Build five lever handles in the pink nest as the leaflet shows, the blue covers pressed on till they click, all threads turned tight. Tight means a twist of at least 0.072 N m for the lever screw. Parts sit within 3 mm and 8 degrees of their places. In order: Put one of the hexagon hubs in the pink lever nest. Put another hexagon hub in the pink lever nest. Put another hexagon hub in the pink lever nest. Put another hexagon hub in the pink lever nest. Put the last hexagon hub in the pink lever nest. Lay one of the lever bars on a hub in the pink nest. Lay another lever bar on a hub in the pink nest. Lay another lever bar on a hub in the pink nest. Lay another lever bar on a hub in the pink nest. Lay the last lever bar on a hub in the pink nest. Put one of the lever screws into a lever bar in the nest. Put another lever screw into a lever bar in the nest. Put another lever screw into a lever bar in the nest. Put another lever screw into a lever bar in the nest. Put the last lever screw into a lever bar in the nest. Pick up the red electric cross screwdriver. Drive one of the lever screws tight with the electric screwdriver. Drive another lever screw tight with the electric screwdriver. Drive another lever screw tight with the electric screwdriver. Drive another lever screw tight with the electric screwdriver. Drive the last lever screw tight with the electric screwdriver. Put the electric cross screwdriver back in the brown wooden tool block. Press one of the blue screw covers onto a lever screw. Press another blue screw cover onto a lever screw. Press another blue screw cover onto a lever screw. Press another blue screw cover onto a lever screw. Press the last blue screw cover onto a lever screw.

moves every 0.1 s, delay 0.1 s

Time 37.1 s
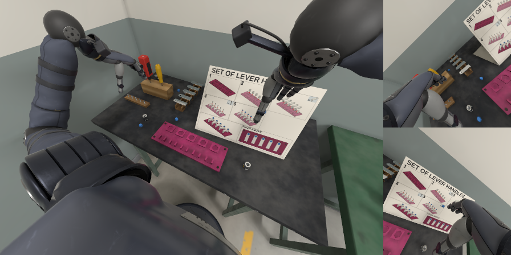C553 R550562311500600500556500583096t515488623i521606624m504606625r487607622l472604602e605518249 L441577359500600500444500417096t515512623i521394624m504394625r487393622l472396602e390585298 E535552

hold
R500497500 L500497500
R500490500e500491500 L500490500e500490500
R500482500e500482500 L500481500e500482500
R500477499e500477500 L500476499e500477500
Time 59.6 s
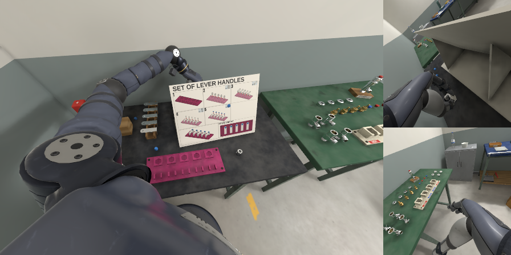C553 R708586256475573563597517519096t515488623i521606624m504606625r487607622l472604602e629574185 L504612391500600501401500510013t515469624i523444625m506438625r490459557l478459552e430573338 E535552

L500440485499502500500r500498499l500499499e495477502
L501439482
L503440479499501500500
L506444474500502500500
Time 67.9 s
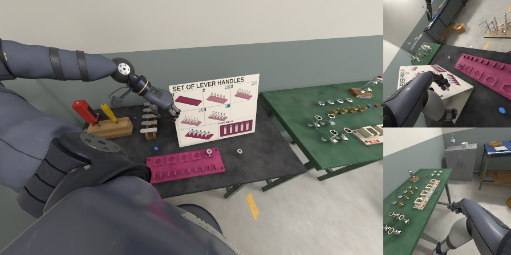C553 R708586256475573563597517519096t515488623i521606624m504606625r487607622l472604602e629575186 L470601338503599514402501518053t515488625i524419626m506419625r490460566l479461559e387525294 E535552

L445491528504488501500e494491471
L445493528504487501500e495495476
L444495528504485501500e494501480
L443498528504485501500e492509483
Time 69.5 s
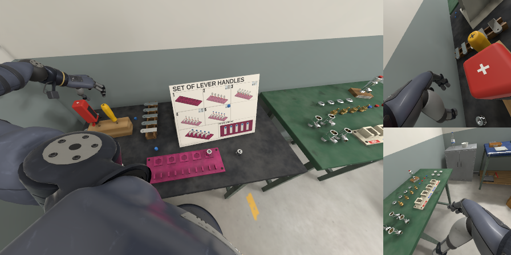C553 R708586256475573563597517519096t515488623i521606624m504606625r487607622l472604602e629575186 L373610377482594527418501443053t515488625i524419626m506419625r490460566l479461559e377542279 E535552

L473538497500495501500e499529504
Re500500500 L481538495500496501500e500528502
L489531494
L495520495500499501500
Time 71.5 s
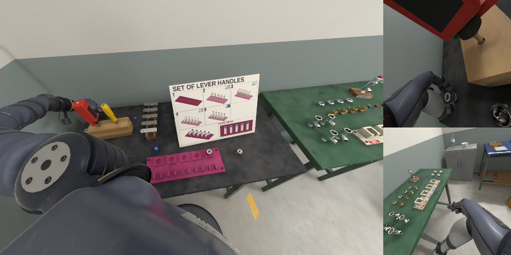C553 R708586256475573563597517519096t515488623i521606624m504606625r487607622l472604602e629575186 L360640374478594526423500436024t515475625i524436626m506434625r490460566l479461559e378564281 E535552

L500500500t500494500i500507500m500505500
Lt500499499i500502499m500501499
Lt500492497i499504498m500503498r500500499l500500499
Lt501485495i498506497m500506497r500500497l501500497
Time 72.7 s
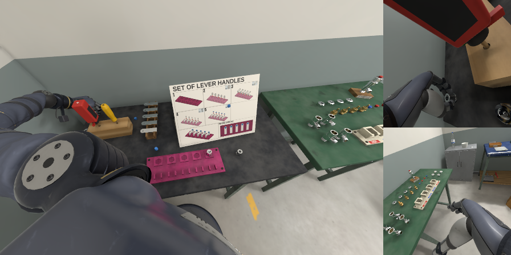C553 R708586256475573563597517519096t515488623i521606624m504606625r487607622l472604602e629575185 L360634374478594526423500437014t515469624i524442625m506438625r490460560l479461554e377561279 E535552

L518444492500504500500i498507498m500508497r500499498l500499499
L524443489500504500500e497473478
L528447487500504500500e498475479
L531453486500504500500r499499499l500499499e500476479
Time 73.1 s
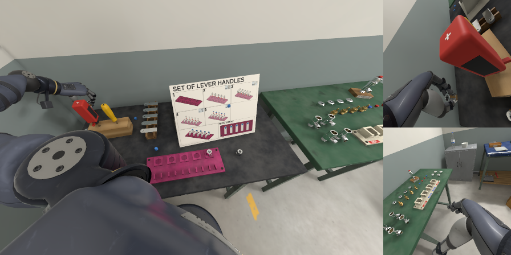C553 R708586256475573563597517519096t515488623i521606624m504606625r487607622l472604602e629575185 L367611371480594528419500441014t515469624i524442625m506438625r491459557l479460552e375551271 E535552

L532459486500504499500
L533463485500504499500
L534464484500504499500r500498499l500499499
L538464481500504499500
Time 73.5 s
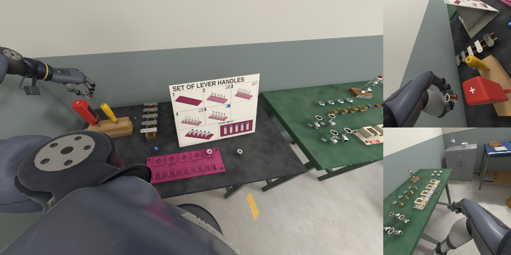C553 R708586256475573563597517519096t515488623i521606624m504606625r487607622l472604602e629575186 L381592365481594529416500446014t515469624i524442625m506438625r490459557l478459551e376542262 E535552

L542463480500504500500
L546464478500505500500
L548466477500506499500e505485486
L549468477499507499500
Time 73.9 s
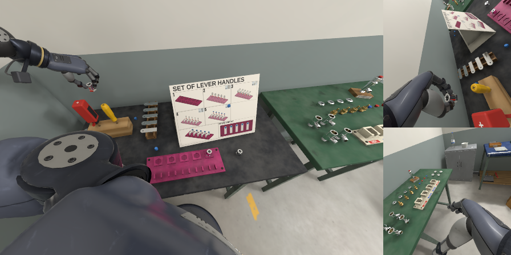C553 R708586256475573563597517519096t515488623i521606624m504606625r487607622l472604602e629575186 L399577356483594530412500452014t515469624i524442625m506438625r490457556l478458551e377535255 E535552

L550470477499508499500e500500497
L551473477500509499500e498507502
L552475478500510499500e496512511
L554478479500511499500e496509517
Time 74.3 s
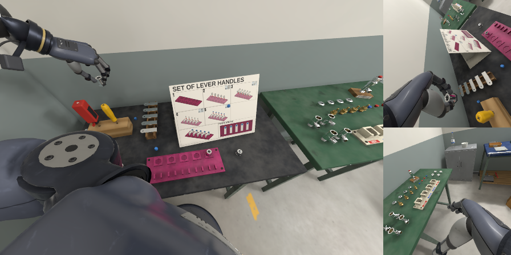C553 R708586256475573563597517519096t515488623i521606624m504606625r487607622l472604602e629575186 L421564346486594532408500462014t515469624i524442625m506438625r490457556l478458551e378533252 E535552

L555480480500512499500
L557484481499514499500
L559487482499516499500
L559492484500518499500
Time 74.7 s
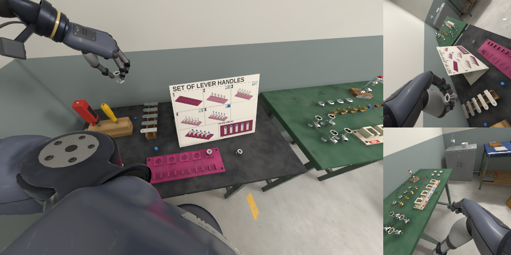C553 R708586257475573563597517519096t515488623i521606624m504606625r487607622l472604602e629575186 L445555338492594534402500479014t515469624i524442625m506438625r490457556l478458551e377534261 E535552

L560497487500520499500e508499555
L561503490499522499500e514498562
L558508492499523499500e521506568
L546512496500519499500e521516560
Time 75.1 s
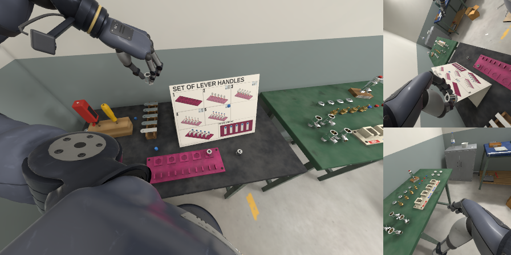C553 R708586257475573563597517519096t515488623i521606624m504606625r487607622l472604602e629575186 L471554332502594534400499507014t515469624i524442625m506438625r490457556l478458551e381533284 E535552

L533513499500515499500e518516544
L526512499500513499500e514501526
L524512498500512499500e512482512
L527517498500513499500e514467506
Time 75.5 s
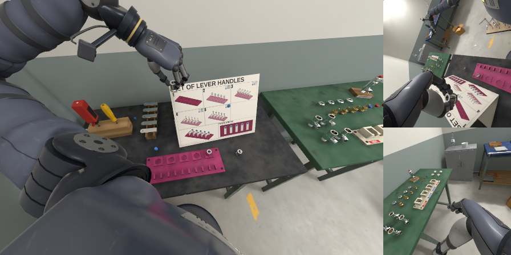C553 R708586256475573563597517519096t515488623i521606624m504606625r487607622l472604602e629575185 L487559330510594532405499532014t515469624i524442625m506438625r490457556l478458551e388536303 E535552

L531526498500516499500t500485495e520463509
L533535499500518499500e526472518
L530545498500519499500e529487527
L526553496500519499500e530499532
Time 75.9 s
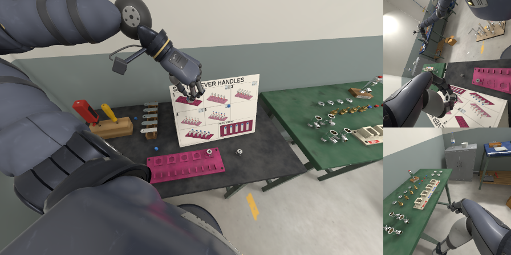C552 R708586257475573563597517519096t515488623i521606624m504606625r487607622l472604602e629575186 L500570329517594529415499552014t515469624i524442625m506438625r490457556l478458551e397522309 E535552

L519557493500518499500e528506531
L512560489500516498500e525510527
L506560486500513498500
L500560484501510499500
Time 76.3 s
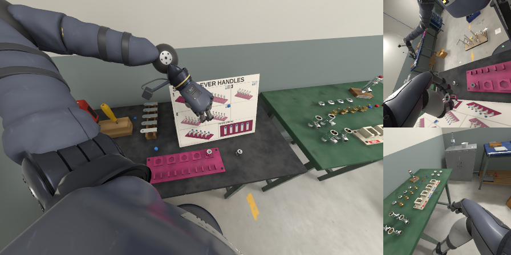C553 R708586256475573563597517519096t515488623i521606624m504606625r487607622l472604602e629575185 L509594325524594523432500573014t514469624i524442625m506438625r490457556l478458551e410522322 E535552

L495560482501508500500
L492559480500507500500t502485496m499509496e520516518
L491551481500505499500e518515515
L491542483500504499500
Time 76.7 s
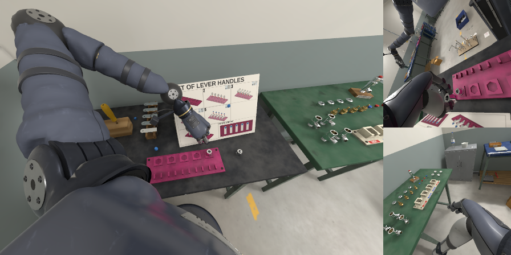C553 R708586256475573563597517519096t515488623i521606624m504606625r487607622l472604602e629575186 L509620317527594520442500581014t514469624i524442625m506438625r490457556l478458551e419529331 E535552

L492529487
L494518492
L497508496
hold
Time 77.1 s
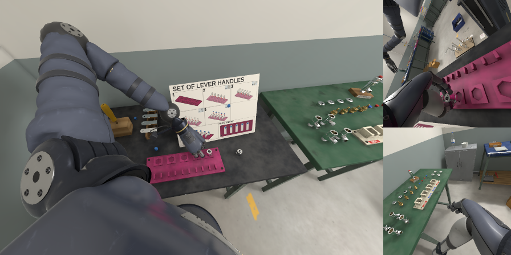C553 R708586256475573563597517519096t515488623i521606624m504606625r487607622l472604602e629575186 L506634312529594519445500583014t515469624i524442625m505438625r490457556l478458551e422535335 E535552

hold
hold
L499500499500498502500
L498501498500495503500
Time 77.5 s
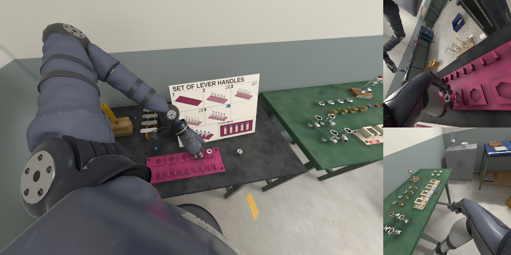C553 R708586256475573563597517519096t515488623i521606624m504606625r487607622l472604602e629575186 L505634311529594519444500583014t515469624i524442625m505438625r490457556l478458551e423536335 E535552

L499503499
L500503499500499501500
L500504500
L500504500
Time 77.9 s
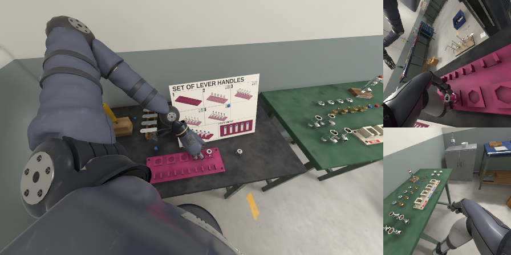C553 R708586257475573563597517519096t515488623i521606624m504606625r487607622l472604602e629575186 L505636311525595520441499581014t515469624i524442625m505438625r490457556l478458551e427533336 E535552

L500504500
L500504500
L500503500
hold
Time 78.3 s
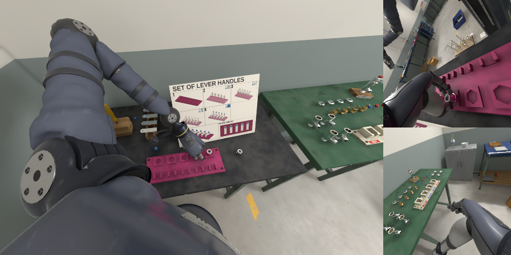C553 R708586256475573563597517519096t515488623i521606624m504606625r487607622l472604602e629575186 L505638311525595520441499581014t515469624i524442625m505438625r490457556l478458551e428534337 E535552

hold
hold
Lt500492498i499504499m500504498
L500499500t500501500i500501500m500501500
